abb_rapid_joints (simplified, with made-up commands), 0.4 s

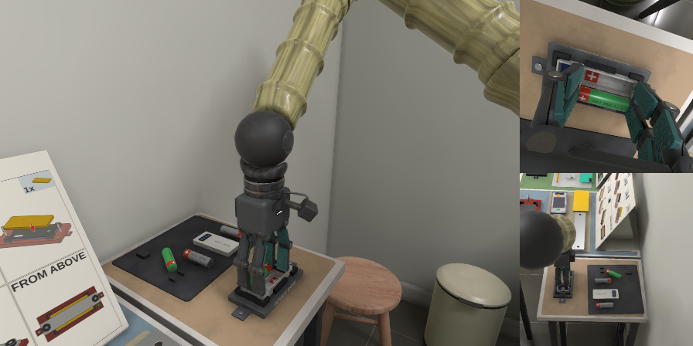R joints 136 36 32 134 104 48 -85, 525 -168 848, 0 0 -100, 36 93 0, 64. Torso joints 552. Camera 420 280 1186, 23 -92 -33, -97 -24 -1
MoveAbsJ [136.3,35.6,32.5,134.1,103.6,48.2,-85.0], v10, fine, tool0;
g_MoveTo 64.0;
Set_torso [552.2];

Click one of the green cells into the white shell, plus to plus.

MoveAbsJ [134.8,35.0,31.8,133.9,101.6,47.0,-83.8], v30, fine, tool0;
g_MoveTo 54.3;
